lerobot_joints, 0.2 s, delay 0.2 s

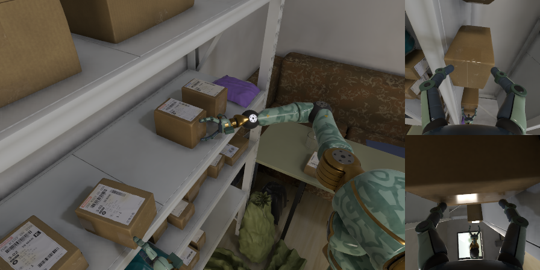R joints 93 117 -92 118 -47 4 -44, 351 -438 57, 100 5 -5, -5 0 -100, 69, tips 0 -40 96, 0 40 97. L joints 93 20 -95 68 -7 5 -78, 580 -74 52, 59 -80 -8, 7 -5 100, 49, tips 0 30 96, 0 -30 97. Torso joints 557. Camera 513 251 640, -17 -74 -65, -97 23 0
{"right_j1.pos": 92.6, "right_j2.pos": 117.0, "right_j3.pos": -92.1, "right_j4.pos": 117.5, "right_j5.pos": -47.2, "right_j6.pos": 3.6, "right_j7.pos": -43.9, "right_grip.pos": 83, "right_thumb_x.pos": 0.0, "right_thumb_y.pos": -40.2, "right_thumb_z.pos": 96.3, "right_index_x.pos": 0.0, "right_index_y.pos": 40.0, "right_index_z.pos": 97.2, "left_j1.pos": 93.1, "left_j2.pos": 19.7, "left_j3.pos": -95.1, "left_j4.pos": 68.1, "left_j5.pos": -7.1, "left_j6.pos": 5.2, "left_j7.pos": -78.4, "left_grip.pos": 58, "left_thumb_x.pos": 0.0, "left_thumb_y.pos": 30.0, "left_thumb_z.pos": 96.3, "left_index_x.pos": 0.0, "left_index_y.pos": -29.5, "left_index_z.pos": 96.8, "t1.pos": 557.2}

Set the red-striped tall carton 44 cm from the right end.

{"right_j1.pos": 93.6, "right_j2.pos": 116.1, "right_j3.pos": -92.7, "right_j4.pos": 116.1, "right_j5.pos": -47.2, "right_j6.pos": 4.3, "right_j7.pos": -44.1, "right_grip.pos": 83, "right_thumb_x.pos": 0.0, "right_thumb_y.pos": -40.2, "right_thumb_z.pos": 96.3, "right_index_x.pos": 0.0, "right_index_y.pos": 40.0, "right_index_z.pos": 97.2, "left_j1.pos": 93.2, "left_j2.pos": 20.1, "left_j3.pos": -95.2, "left_j4.pos": 65.8, "left_j5.pos": -7.3, "left_j6.pos": 6.9, "left_j7.pos": -78.2, "left_grip.pos": 59, "left_thumb_x.pos": 0.0, "left_thumb_y.pos": 30.3, "left_thumb_z.pos": 96.3, "left_index_x.pos": 0.0, "left_index_y.pos": -29.8, "left_index_z.pos": 96.8, "t1.pos": 557.2}
